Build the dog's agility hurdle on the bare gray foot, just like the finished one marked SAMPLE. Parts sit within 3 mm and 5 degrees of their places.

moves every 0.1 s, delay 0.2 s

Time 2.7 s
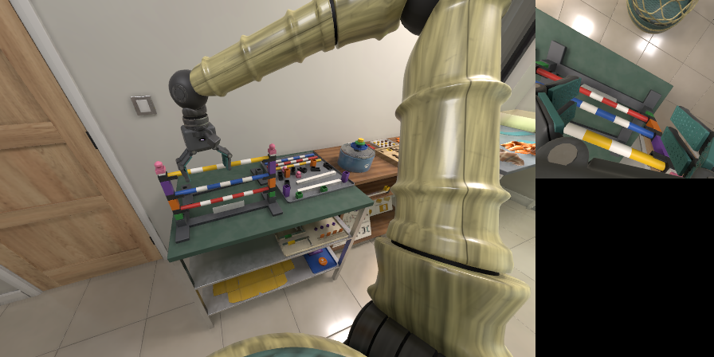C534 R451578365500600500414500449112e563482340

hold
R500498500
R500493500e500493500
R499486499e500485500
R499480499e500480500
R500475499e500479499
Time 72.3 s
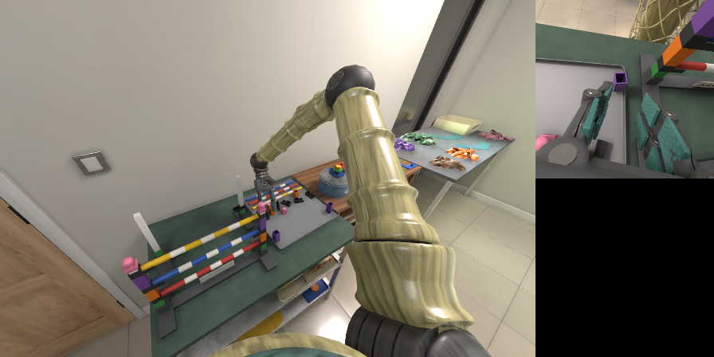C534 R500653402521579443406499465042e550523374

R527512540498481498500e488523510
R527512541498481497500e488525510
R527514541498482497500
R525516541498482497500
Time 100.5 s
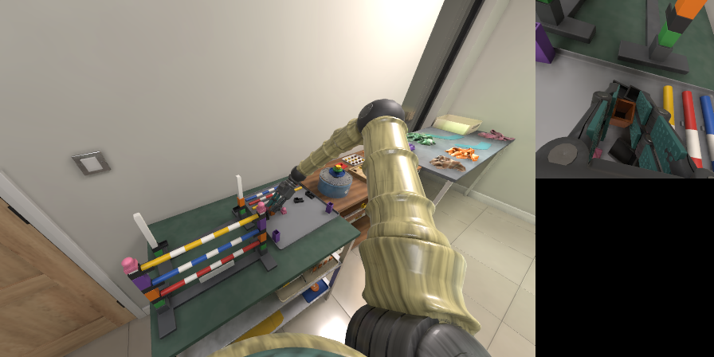C534 R504674425439571464449500586026e579542377

hold
R499490500
R499479499
R498466498
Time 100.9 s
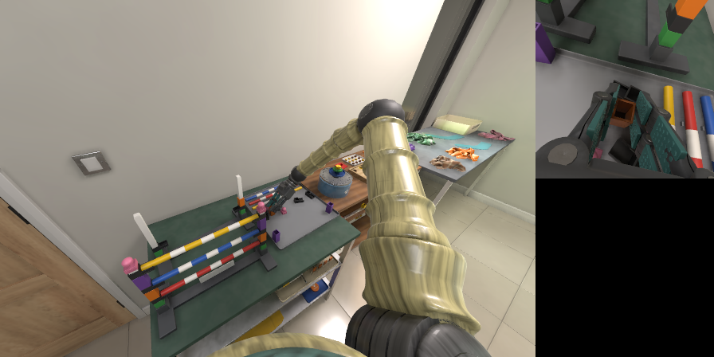C534 R504673425439571464449500586026e579542377

R496458496
R486460485
R474467473
R467474467
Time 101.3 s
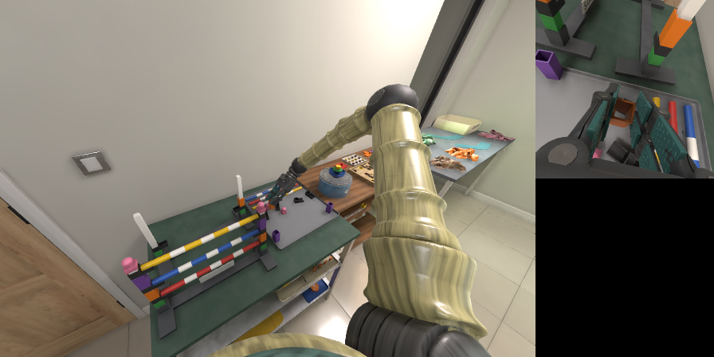C534 R503658424439571465449499586026e580532373

R464477466
R464480465e492480491
R463481465e491482492
R462480467
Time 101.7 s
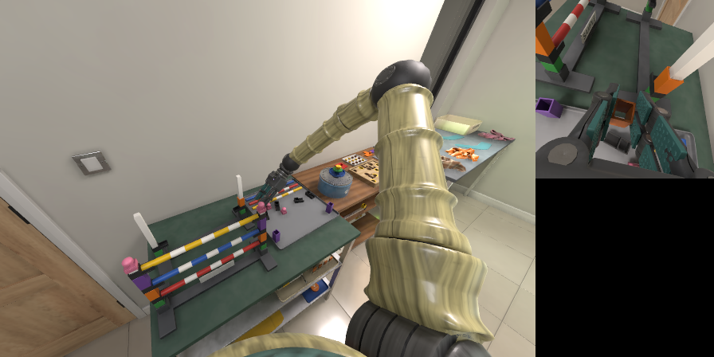C534 R489647410439571465449500586026e578519368

R461479468
R460479469
R459478471
R459477474500499500500
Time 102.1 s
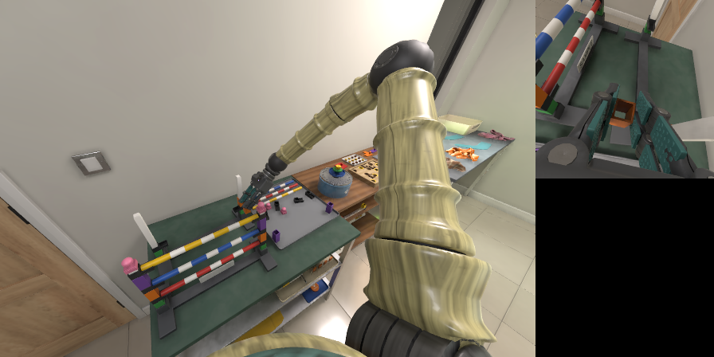C534 R474640397439571464449500586026e572511364

R458477477
R457478478
R456477479500499501500
R455477481
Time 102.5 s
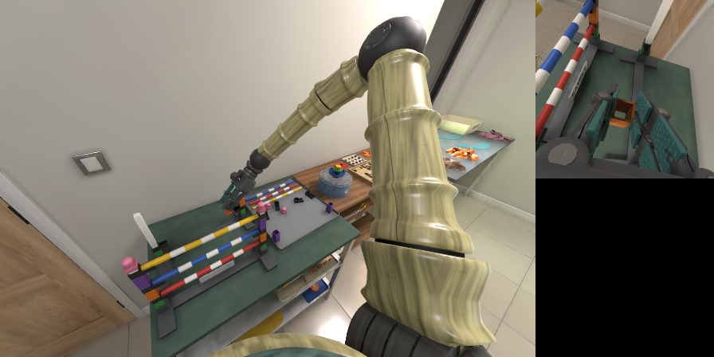C534 R453629384440571464448500586026e561502360

R455477482500499501500e473490494
R455477482e473491493
R455477483500499500500e471490492
R455477483500498500500e469491491
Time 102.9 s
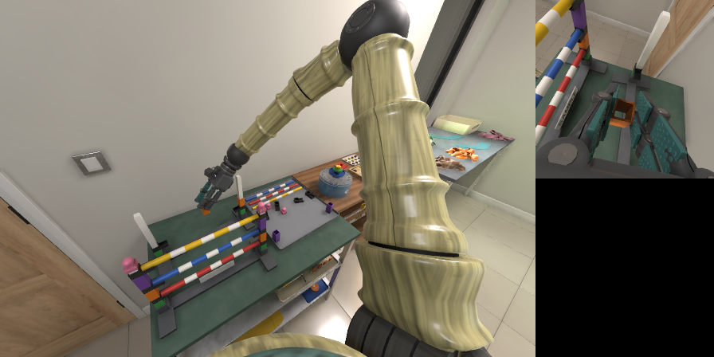C534 R434619375440571463447499585026e548496357

R455477483500498501500e468491489
R455477483500498501500e468492488
R455476482500498501500
R455477482500498500500
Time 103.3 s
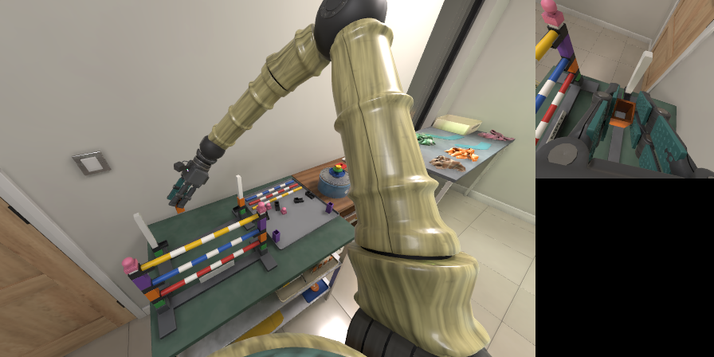C534 R414609367441571461444500583026e534491352

R456479483500498500500
R458483484500498501500
R464489486500498501500
R476498491
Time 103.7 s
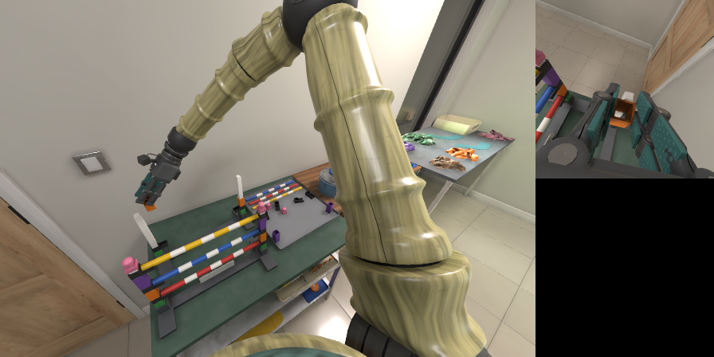C534 R394599360443571459441500581026e519488345

R486504495
R494504498
R499501500500499500500
hold
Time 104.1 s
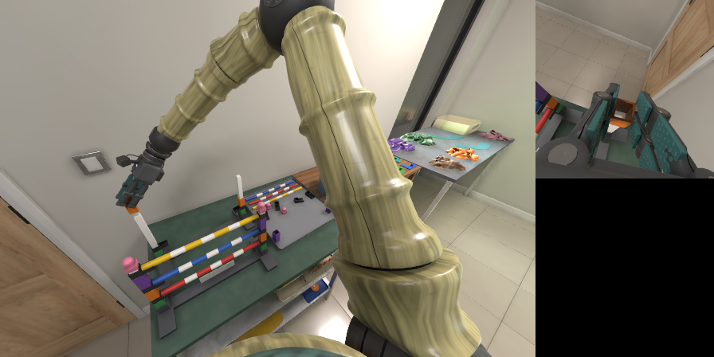C534 R384599356443571458440500580026e510489343

R500500499500500500500
hold
R500501500
R500506500
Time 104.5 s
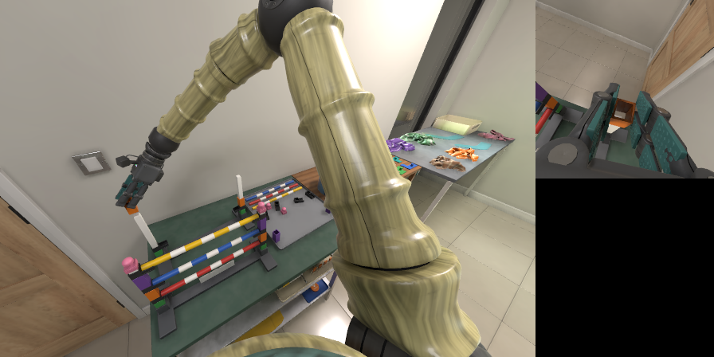C534 R384599356443571458440500580026e509489343

R500512499
R500513499
R500510500
R501507500
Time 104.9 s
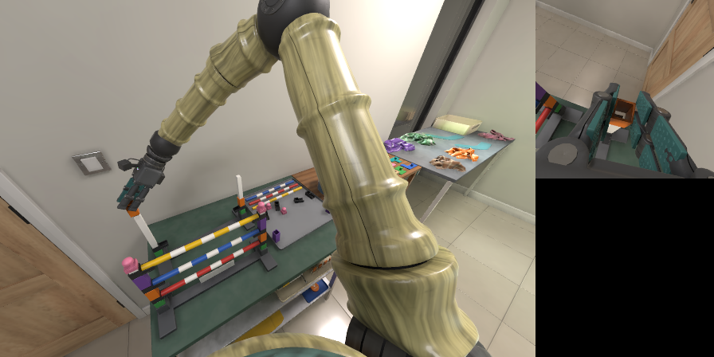C534 R384602356444571458440500580026e509491345

R500506500
R500503500
hold
hold
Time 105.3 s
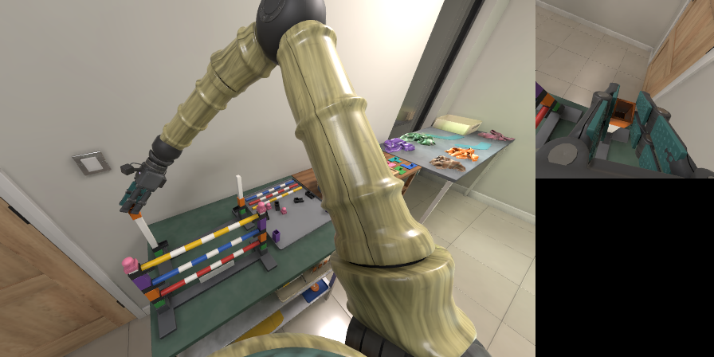C534 R384606356443571458440499580026e508493346

R500509499
R500520499
R499530500
R500536501
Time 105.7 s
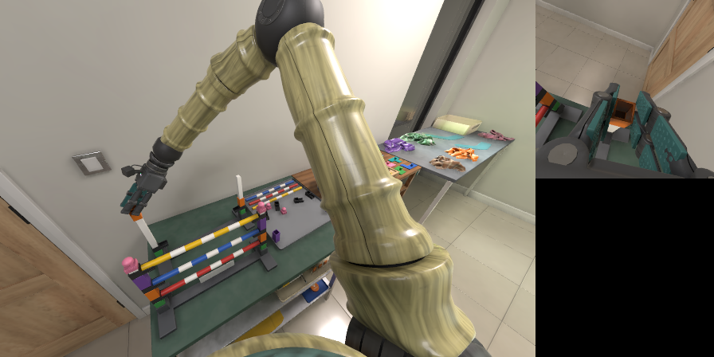C534 R384608356444571458440499580026e508494347

R501542500
R500544500
R500545499
R500544499
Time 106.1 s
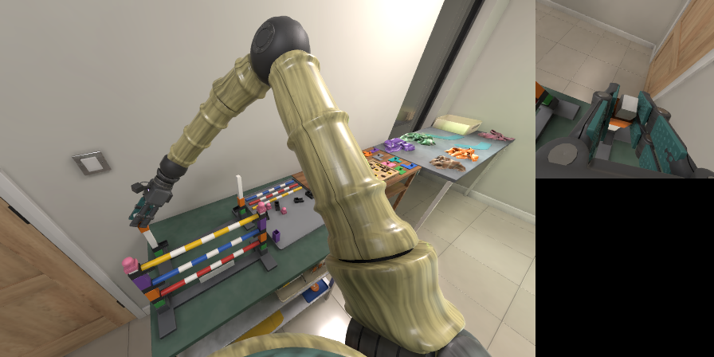C534 R384625356443571458440500580026e505503354

R500537500
R500529500
R500521499
R500513499
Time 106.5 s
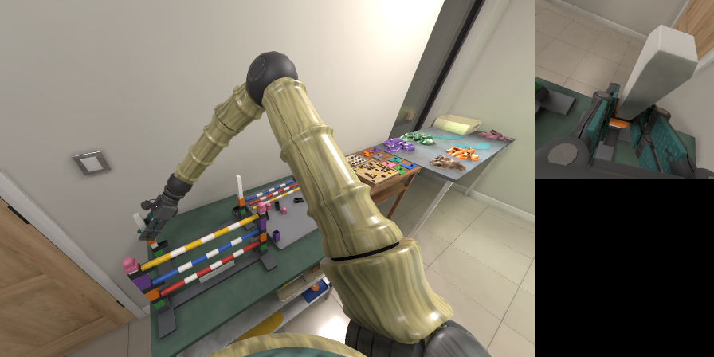C534 R384643356443571458440500580026e501515362

R500506500
hold
hold
R500500500
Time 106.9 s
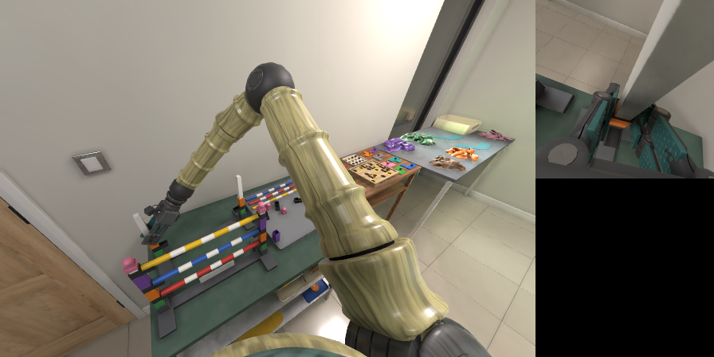C534 R384648356443571458440500580026e500520364

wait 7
R500500500500500500512
hold
R500501499
hold
R501498500
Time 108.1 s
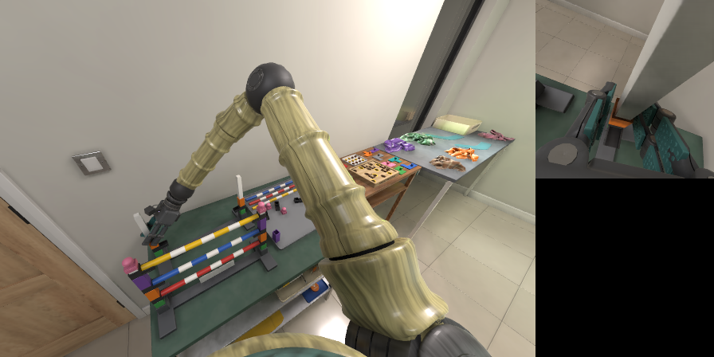C534 R384648356443571458440500580039e500520364

R506491505
R512484509
R519475514
R527472517500499499500
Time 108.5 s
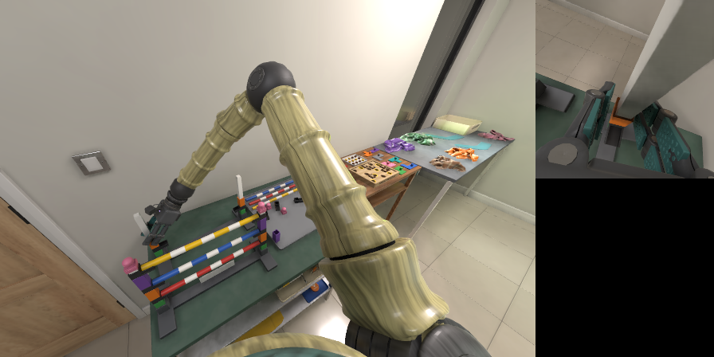C534 R386646357443571458440500580038e501519364

R538480516500497499500
R548492513501495499500
R552502510501493499500
R552507507500492498500
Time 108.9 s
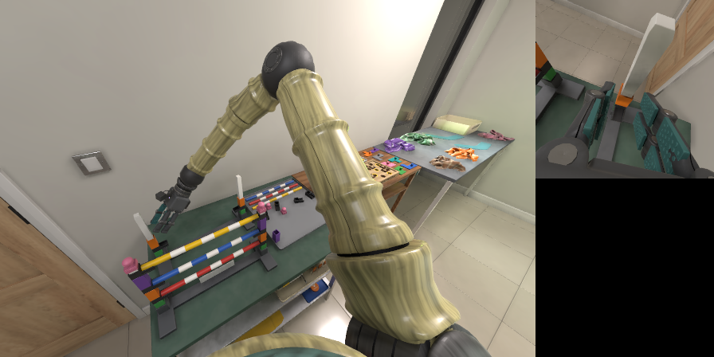C534 R397636364444571457439499579038e512511363

R552509506501492498500
R552510506501492498500
R553512506501491498500
R554512509501491498500
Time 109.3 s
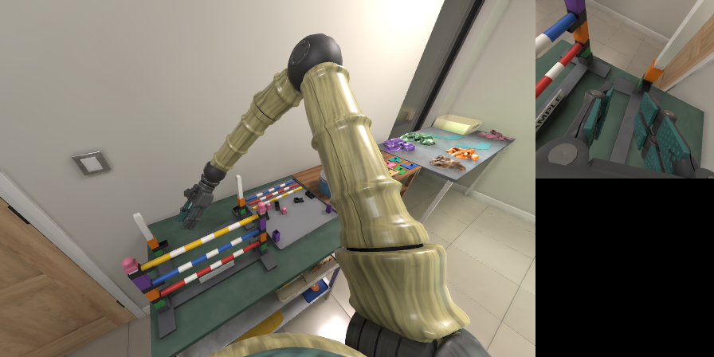C534 R421638368450573453431499572038e526508364

R552512510501491499500
R551511510501491499500e526505505
R551511513500490498500e524506505
R550511517500490499500e520508505
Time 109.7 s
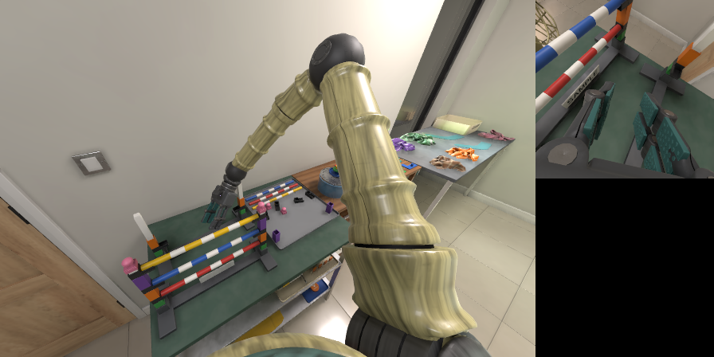C534 R444643371457574448422499563038e538508366

R547512522500489499500e517509505
R546512526500488499500
R542512531500488499500
R539511536500487500500
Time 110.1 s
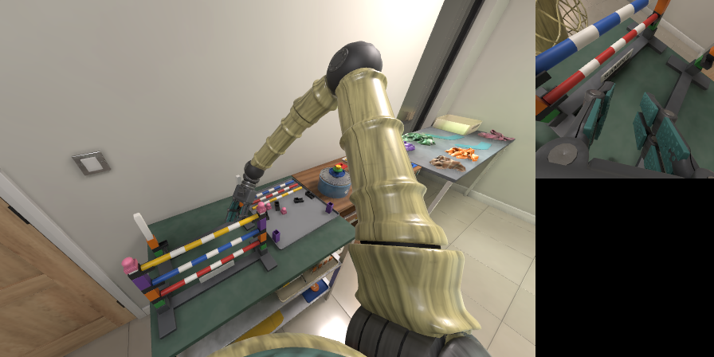C534 R465648379466575443414499551038e548512368

R535511539499487500500
R533511542499487500500
R530510543499487500500
R529509544499486499500
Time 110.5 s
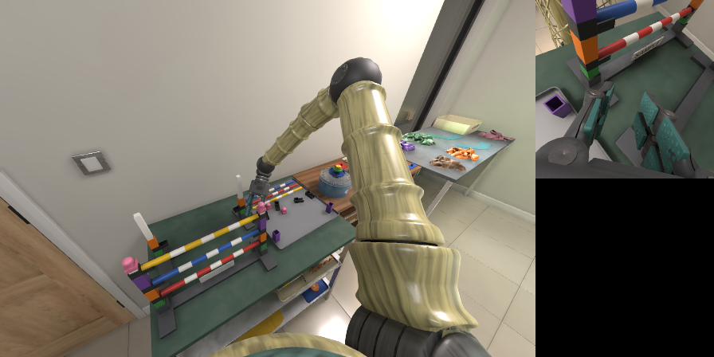C534 R483652394477574437406499534038e552520372

R529509544499486499500
R528509545499486500500e491533514
R527510545499486500500e490536514
R527511544499487500500
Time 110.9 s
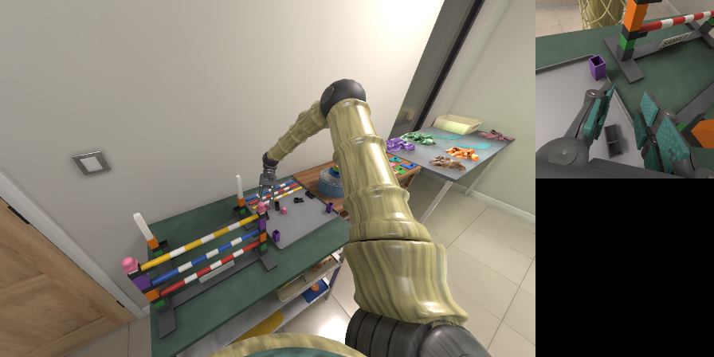C534 R496656414490573432401500514038e549531378

R523513539499488500500
R518515531499490499500
R512516520500493499500
R506514510
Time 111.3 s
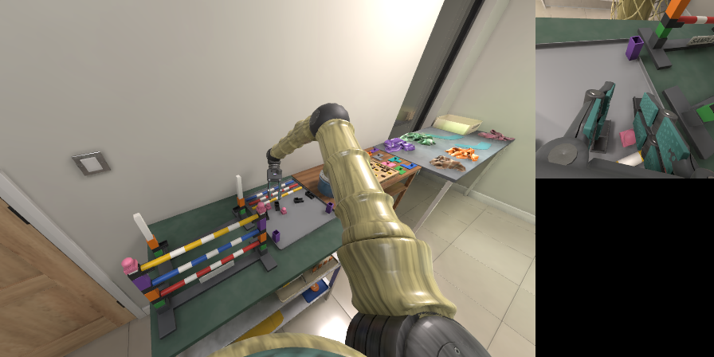C534 R507660431501571430400499497038e544548384

R502508504
R500502500500499500500
hold
hold
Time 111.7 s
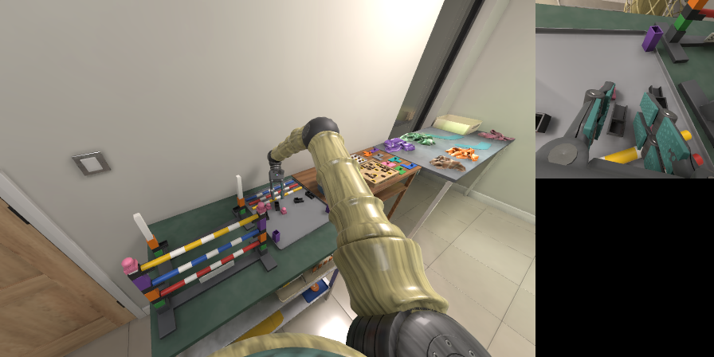C534 R512667439507571430401499489038e541557386

R499507500
R498515501
R498521501
R499523500
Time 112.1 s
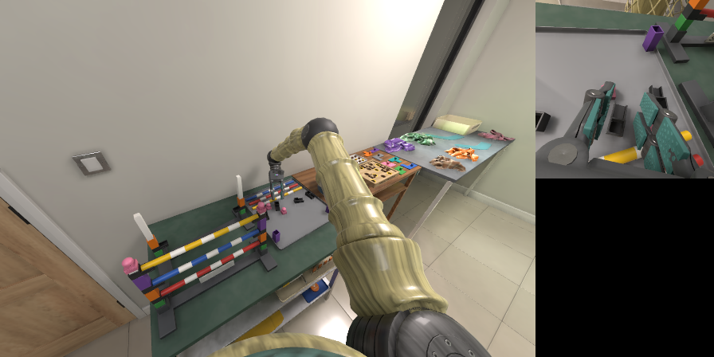C534 R512668439508571430401499489038e540558386

R500519499
R500513499
R499506499
hold
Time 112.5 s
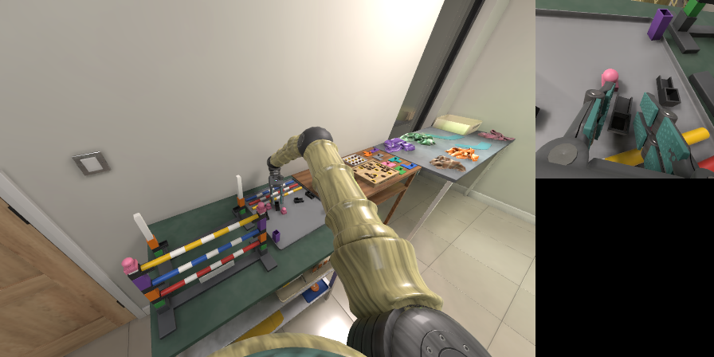C534 R511677439508570429401499489038e538565387

hold
R500499499501500500483
hold
hold
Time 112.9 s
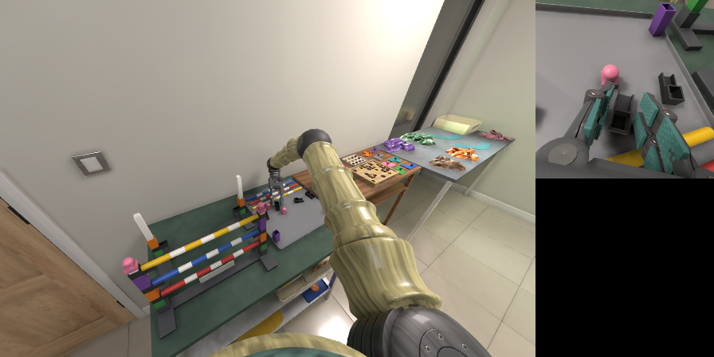C534 R511679439508571430401499489038e538566387

hold
hold
hold
hold
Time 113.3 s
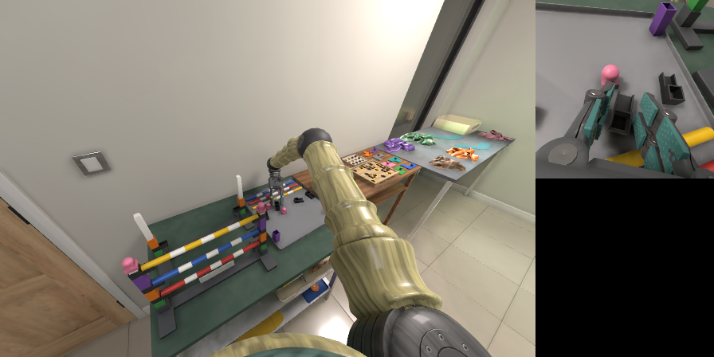C534 R511679439508571430401499489032e538566387

hold
R499499500500500500493
hold
hold
hold
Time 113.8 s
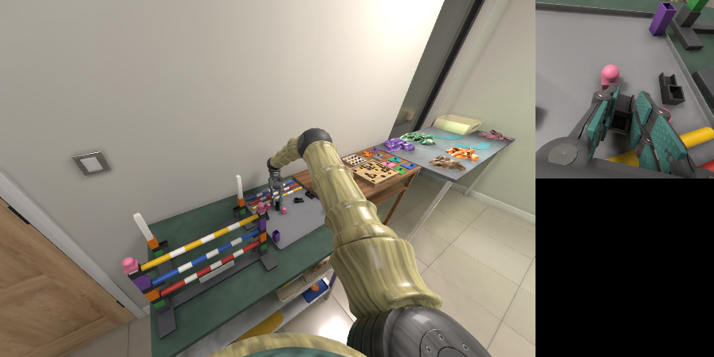C534 R511679439508571430401499489026e538566387

R500490499
R500479499
R499467499
R498458498500501499500e509472496
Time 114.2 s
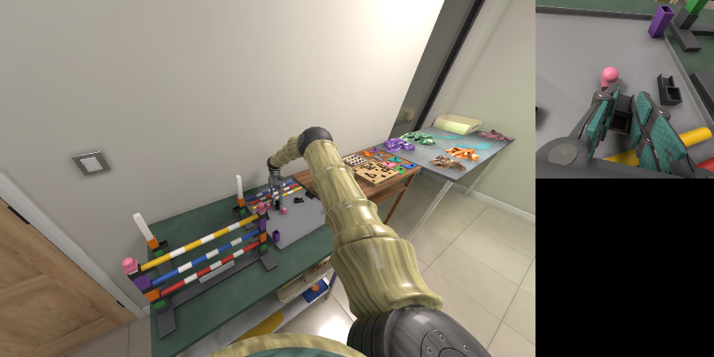C534 R511676439507571430401499489026e538564387

R492454492499506499500
R485453486499512500500
R480454482499515500500
R477456480499517500500
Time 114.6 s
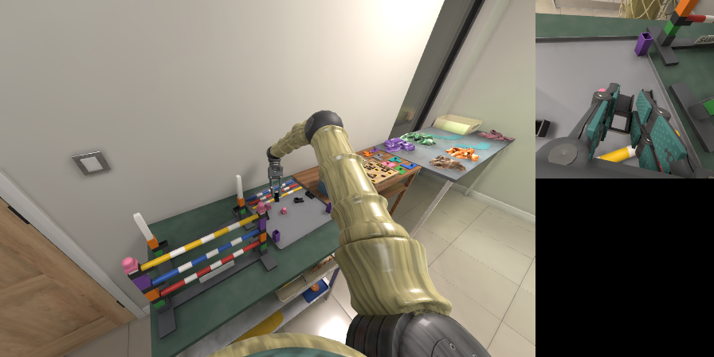C534 R509658437504571430400500495026e542551385

R475457479499519500500
R476458479499519501500
R476457479500518501500
R477456479500518500500
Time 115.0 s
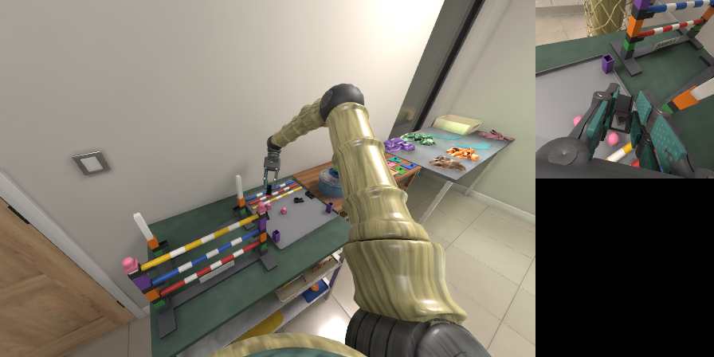C534 R499639428485571431402500521026e550532379

R476455480499518500500e521463477
R476455480499517501500
R475457482499517501500
R472459484500518500500
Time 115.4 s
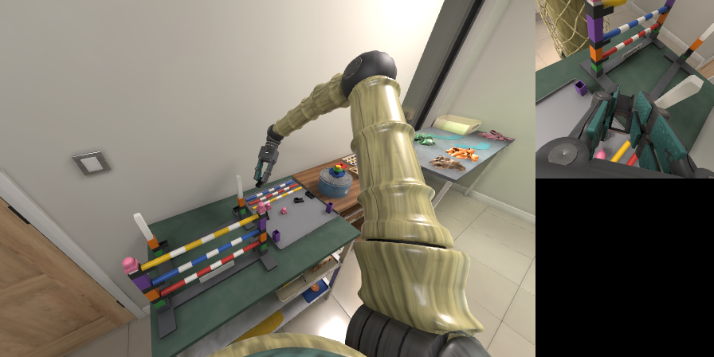C534 R489620419467571437411500546026e558515369

R465464489500519500500
R460472495500518500500
R460485501500516500500
R465497504500513500500
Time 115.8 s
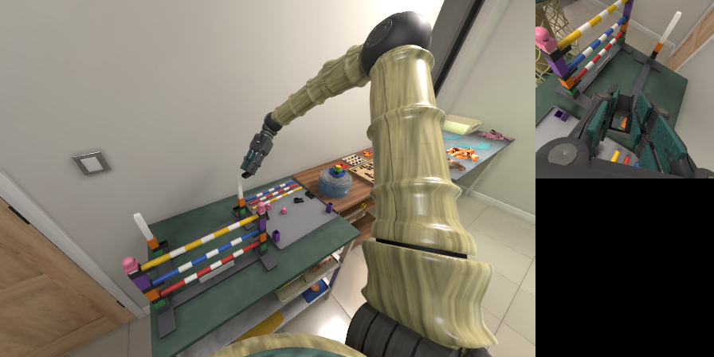C534 R475603413451571448427500568026e562501359

R477507503500509500500
R489512502501504500500
R496508501501502500500
hold
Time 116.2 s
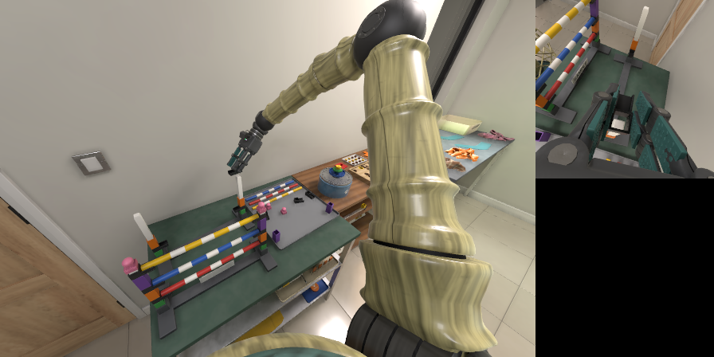C534 R463602414445571457439500579026e556497356

R500500500
hold
hold
hold
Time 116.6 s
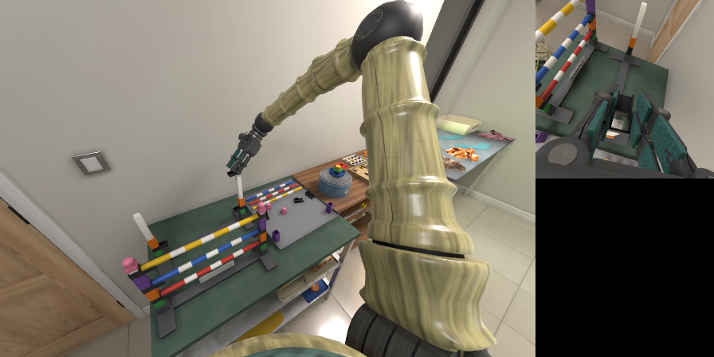C534 R462604414444571458440500580026e555497357

hold
R500500500
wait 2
R500506500
R500511500
R499512500
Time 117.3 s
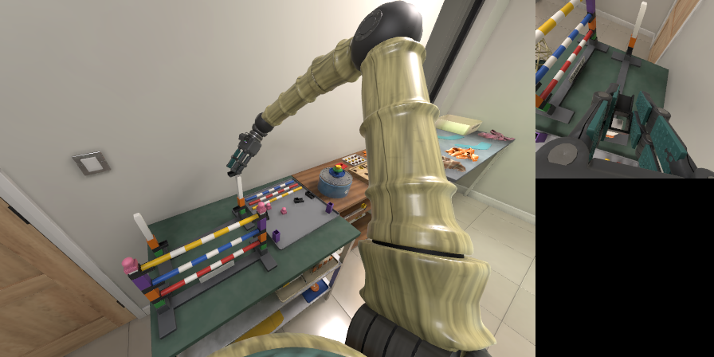C534 R462604415444571458440500580026e555498357

R499510500
R500507499
R500504499
R500502499
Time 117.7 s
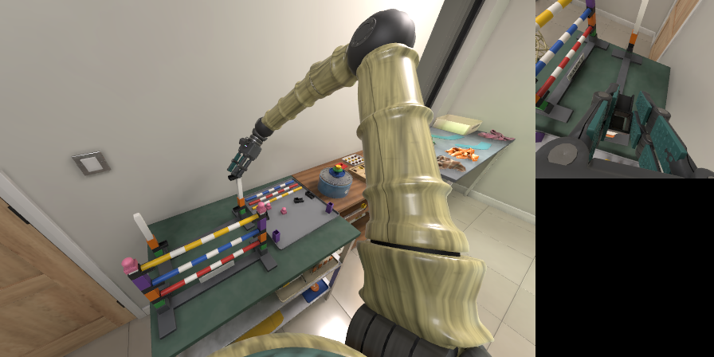C534 R462610415444571458440500580026e554500359

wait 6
R499499499
hold
hold
hold
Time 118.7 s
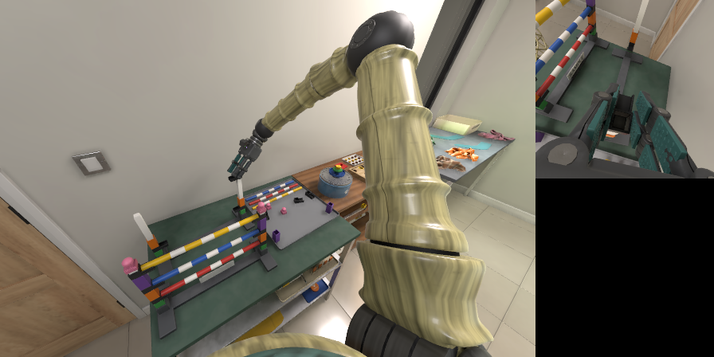C534 R462610415444571458440500580026e554500359

hold
R500512500
R500526500
R499539500
R499546500
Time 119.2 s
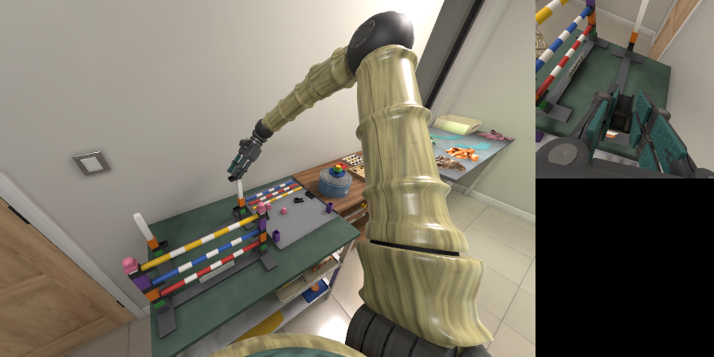C534 R462612415444571458440500580026e554501360

R500546499
R500539499e500524515
R500529499
R500519500
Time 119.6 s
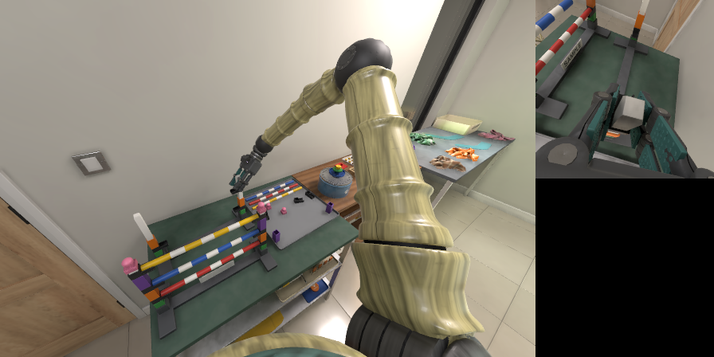C534 R462631415444571458440500580026e552511367

R500508500
hold
hold
hold
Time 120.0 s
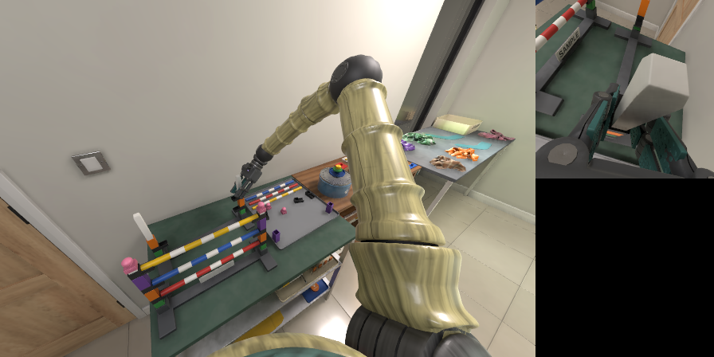C534 R462640415444571458440500580026e552517371

R499500499500500500512
hold
hold
hold
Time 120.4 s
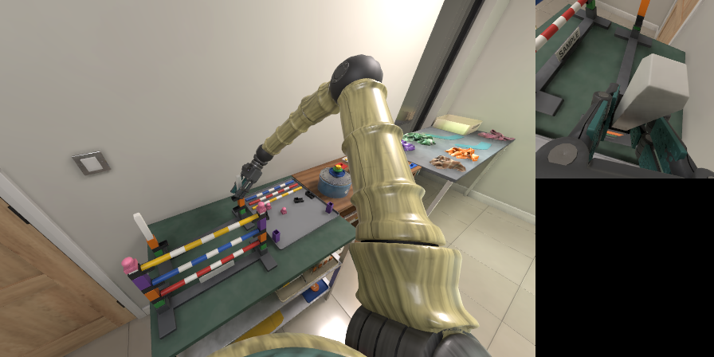C534 R462640415444571458440500580027e552517371

R501498501
R506492504
R512484509
R519475514
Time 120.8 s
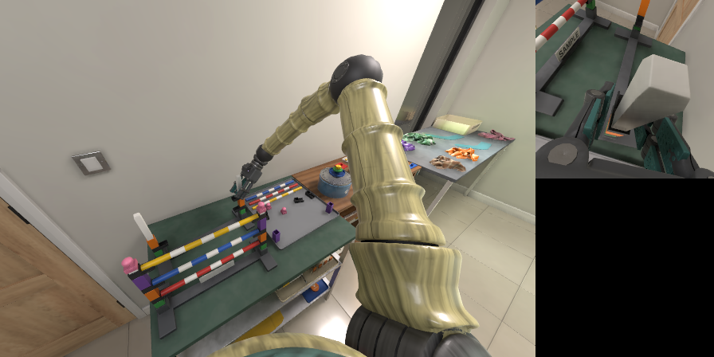C534 R462640415444571458440500580038e552517371

R526470517
R534475516501499498500
R542485515503499496503
R548500509505498494500
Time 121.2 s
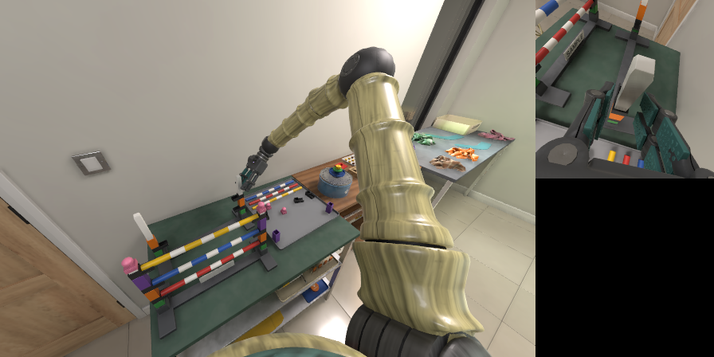C534 R470630421443571458440500580038e557513368

R551514503506498492500
R551521500506498491500
R552522501507497490500
R552522500507497490500
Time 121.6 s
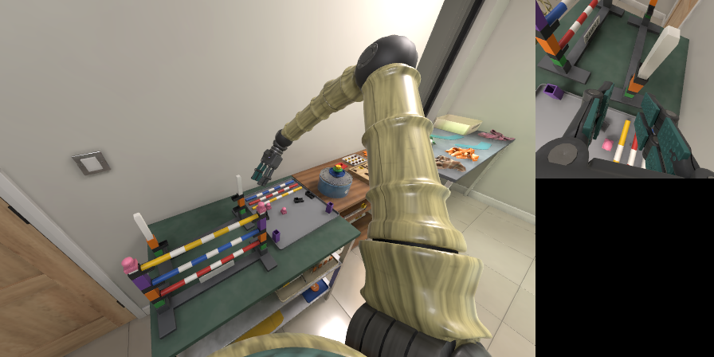C534 R490629425450578462439499579041e564508364

R551520501507498491500
R552520501507498491500e509496495
R553519502507498491500e509496495
R553518502507497491500e507496495
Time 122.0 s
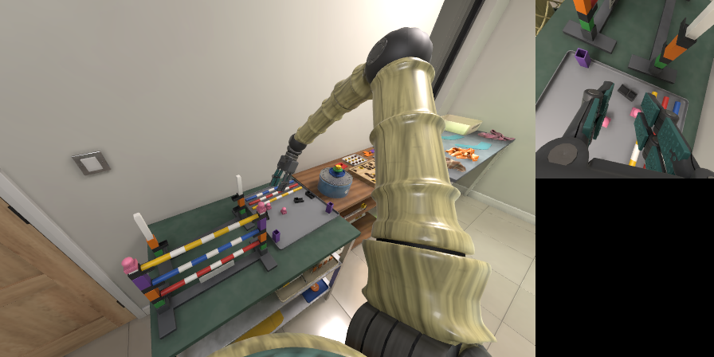C534 R513638426462587469436499577041e568506361

R552517502507497490500e505497496
R553517502508498490500e504497496
R552516502508498491500
R553515502508498491500
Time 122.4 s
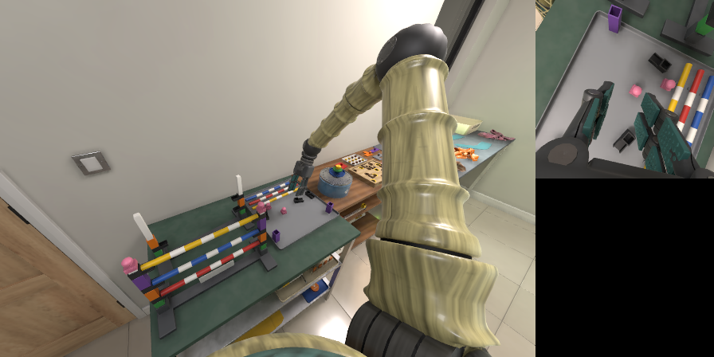C534 R537647427475594478433500574041e572505359

R553514503508497491500
R554513502507497491500
R553513502507498492500
R547515502507498492500
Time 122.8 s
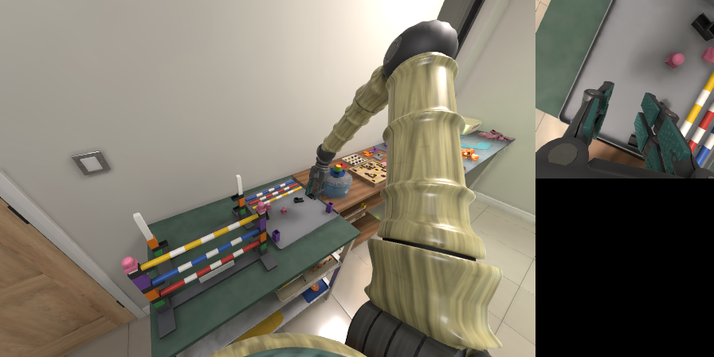C534 R560653429487599489431499572041e575504358

R539517501506498493500
R525517501504499495500e505508505
R513515500e504509506
R505509500501500499500e500505504
